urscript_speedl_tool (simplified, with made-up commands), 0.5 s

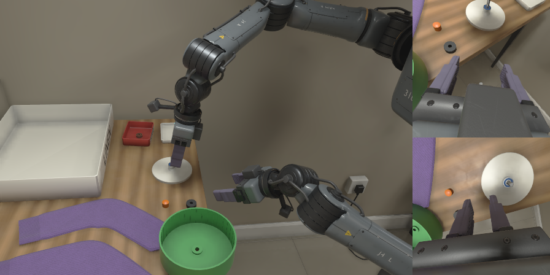R -49 555 721, -18 98 -3, 4 4 100, 30. L 90 593 658, -65 57 51, 61 -1 79, 75. Base. Camera 649, 3 56 83, 100 -5 0

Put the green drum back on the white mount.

right: speedl(in_tool([-0.065, -0.191, -0.036, 0.05, 0.37, -0.16]), a=5)
right: rq_move(173)
left: speedl(in_tool([0.000, 0.000, 0.000, 0.00, 0.00, 0.00]), a=5)
left: rq_move(54)
set_base([0.000, 0.000, 0.000])
